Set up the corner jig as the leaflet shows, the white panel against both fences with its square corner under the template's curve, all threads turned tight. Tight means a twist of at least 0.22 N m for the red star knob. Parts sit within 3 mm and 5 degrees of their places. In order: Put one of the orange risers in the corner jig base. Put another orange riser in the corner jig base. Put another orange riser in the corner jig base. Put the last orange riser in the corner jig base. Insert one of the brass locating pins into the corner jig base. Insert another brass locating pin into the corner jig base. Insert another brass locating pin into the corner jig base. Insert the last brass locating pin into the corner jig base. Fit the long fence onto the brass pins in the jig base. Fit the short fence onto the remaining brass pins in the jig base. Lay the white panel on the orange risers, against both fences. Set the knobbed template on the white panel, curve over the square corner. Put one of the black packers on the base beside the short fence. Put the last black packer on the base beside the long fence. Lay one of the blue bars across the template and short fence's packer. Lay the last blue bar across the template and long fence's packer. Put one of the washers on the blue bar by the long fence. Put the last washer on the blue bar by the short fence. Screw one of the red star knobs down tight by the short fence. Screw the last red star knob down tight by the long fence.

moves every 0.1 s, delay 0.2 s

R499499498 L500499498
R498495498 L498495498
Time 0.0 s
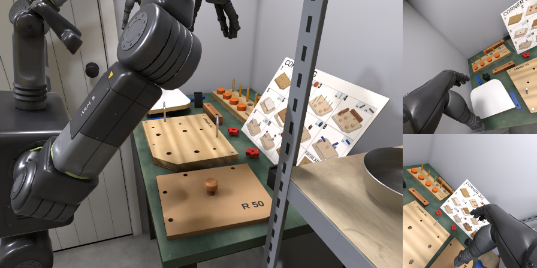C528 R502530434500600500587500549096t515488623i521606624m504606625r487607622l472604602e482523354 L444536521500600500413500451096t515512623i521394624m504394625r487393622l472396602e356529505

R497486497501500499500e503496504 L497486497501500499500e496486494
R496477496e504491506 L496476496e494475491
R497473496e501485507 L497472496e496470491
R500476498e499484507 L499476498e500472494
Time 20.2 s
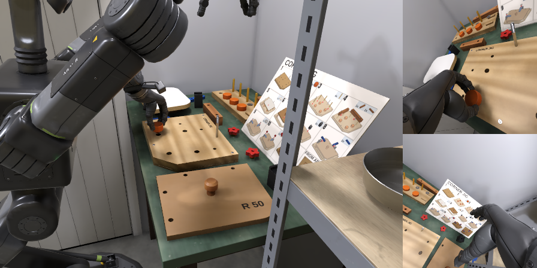C528 R512516431500600500596500529096t515488623i521606624m504606625r487607622l472604602e476514361 L462607463500600500453500412032t515477624i524430626m506429625r490457556l478458551e440522508

hold
hold
hold
L499499501
L499499502
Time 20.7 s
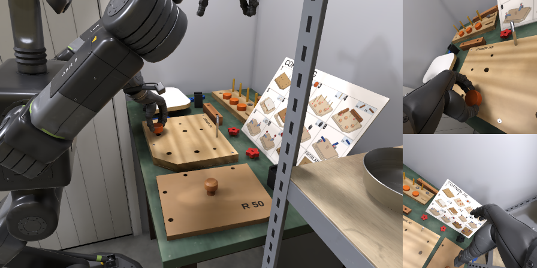C528 R512516431500600500596500529096t515488623i521606624m504606625r487607622l472604602e476514361 L462607463500600500453500412033t515477624i524430626m506429626r490457556l478458551e440523508

hold
hold
hold
L500499500
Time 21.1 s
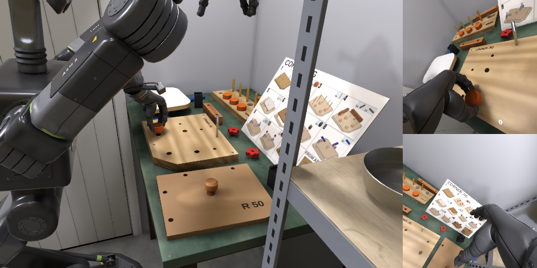C528 R512516431500600500596500529096t515488623i521606624m504606625r487607622l472604602e476514361 L462607464500600500453500412033t515477624i524430626m506429626r490457556l478458551e440523509

L501500500499500500500
L501501500
L500503500499500499500
L499504500
L498504500500500500500
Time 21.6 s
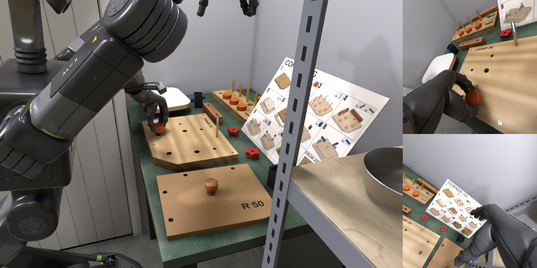C528 R512516431500600500596500529096t515488623i521606624m504606625r487607622l472604602e476514361 L462608464500600499453499412033t515477624i524430626m506429626r490457556l478458551e440523510

L499503499
L499503499
L499504500
L499504500
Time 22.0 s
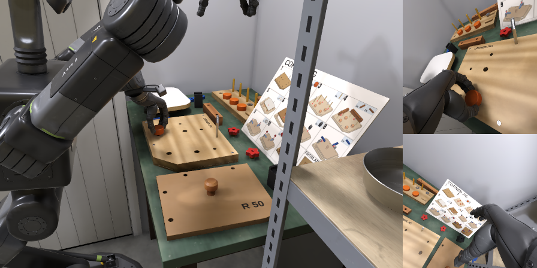C528 R512516431500600500596500529096t515488623i521606624m504606625r487607622l472604602e476514361 L462610464500600499453499412033t515477624i524430626m506429626r490457556l478458551e441525509

L499503500
L499503500
L499503500
Lt502484497m499507498
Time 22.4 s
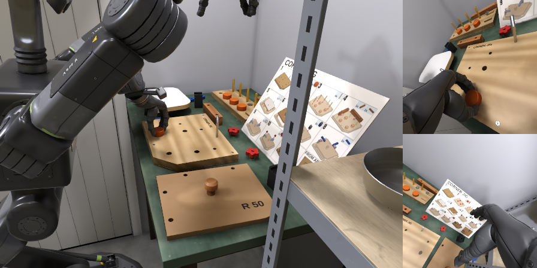C528 R512516431500600500596500529096t515488623i521606624m504606625r487607622l472604602e476514361 L462612464500600499453499412033t515477624i524430626m506429626r490457556l478458551e442526509

L499499500t502482495i499511497m499508497
Lt502481495
hold
hold
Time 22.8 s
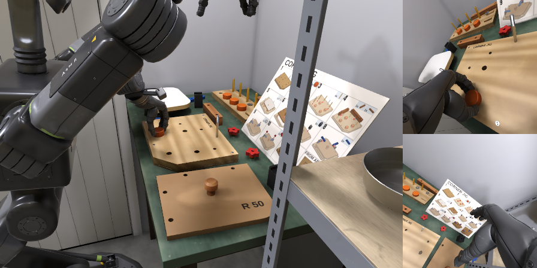C528 R512516431500600500596500529096t515488623i521606624m504606625r487607622l472604602e476514361 L462612464500600499453499412032t515477624i524430626m506429625r490457556l478458551e442526509

hold
hold
Lt501487497i499508498m500505498
L499498500t500496500i500502500m500502500
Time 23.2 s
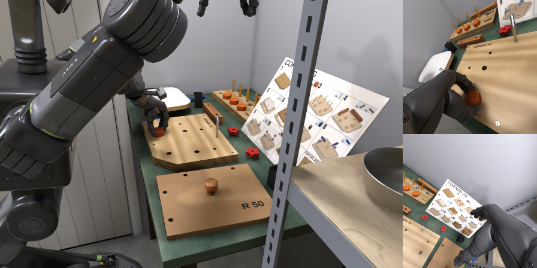C528 R512516431500600500596500529096t515488623i521606624m504606625r487607622l472604602e476514361 L462612464500600499453499412032t515477624i524430625m505430625r490457556l478458551e442526509

Lt500501500i500499500m500499500
Lt500501500i500499500m500499500
Lt500501500i500498500m500498500
L499497499t500502500i500498500m500498500
L500485500t500506500i500494500m500494500r500501502l500501501
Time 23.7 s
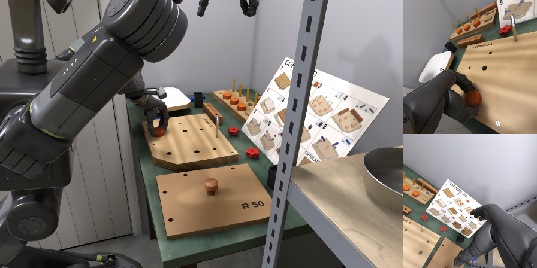C528 R512516431500600500596500529096t515488623i521606624m504606625r487607622l472604602e476514361 L462612464500600499453499412036t515479624i525428626m505428625r490457556l478458551e442526509

L502472502t500511500i499489500m500489500r500501504l500502504
L509469514t500511500i499488500m501489500l501503504
L517473526m501492500r500501506l501501505
L525484538500499500500
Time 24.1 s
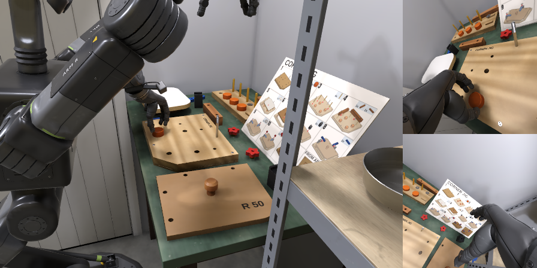C528 R512516431500600500596500529096t515488623i521606624m504606625r487607622l472604602e476514361 L463606464500600499453499412048t515485624i524422626m505422625r490458558l478459552e438523511

L530493544r500501505l500500503
L532498546r500500502e482513525
L532498545501499499500r500500502l500500502e484510520
L532498545501499499500
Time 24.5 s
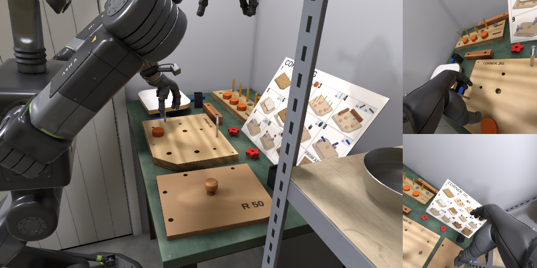C528 R512516431500600500596500529096t515488623i521606624m504606625r487607622l472604602e476514361 L473598479500600499454499411063t515492624i524414626m506414625r490460564l479461557e428525524

L532499544
L533499545501499500500
L532498545e498510507
L532498545501499499500e500507504
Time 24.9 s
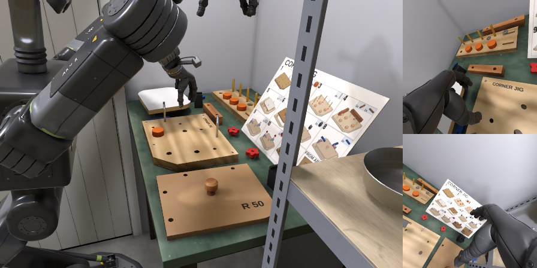C528 R512516431500600500596500529096t515488623i521606624m504606625r487607622l472604602e476514361 L488598498499600499455499411064t515493624i524414626m506414625r490460566l478461559e423531532

L533498545
L533498545
L533498545501499499500
L532498544
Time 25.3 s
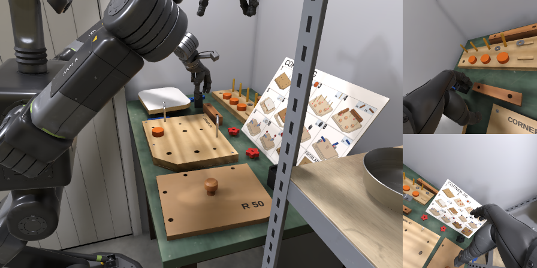C528 R512516431500600500596500529096t515488623i521606624m504606625r487607622l472604602e476513361 L502597518499600499456499410064t515493624i524414626m506414625r490460566l478461559e423534534

L533498544e518508492
L533498543501499499500
L532498541
L527506534
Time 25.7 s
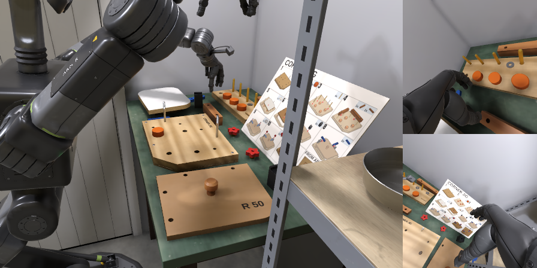C528 R512516431500600500596500529096t515488623i521606624m504606625r487607622l472604602e476514361 L516597538499600499457499410064t515493624i524414626m506414625r490460566l478461559e428539533

L520515524
L511519512
L504518502
L500511498
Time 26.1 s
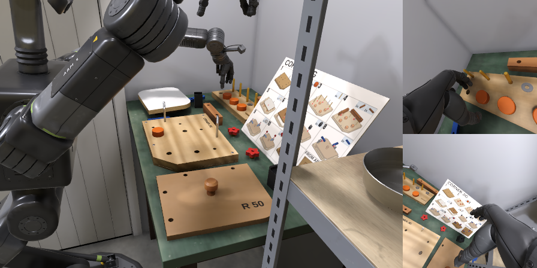C528 R512516431500600500596500529096t515488623i521606624m504606625r487607622l472604602e476514361 L528600554499600500458499409064t515493624i524414626m506414625r490460566l478461559e437546528

hold
hold
hold
hold
